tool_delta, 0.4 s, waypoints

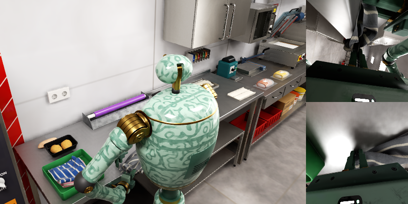R -180 1091 1180, -1 100 -1, 74 1 68, 13. L -84 1087 1114, 37 8 93, 4 -100 8, 4. Base. Camera 1105, 1 48 88, 100 -3 0

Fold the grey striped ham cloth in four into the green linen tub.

R499504503499499500493 L500500500500500500502
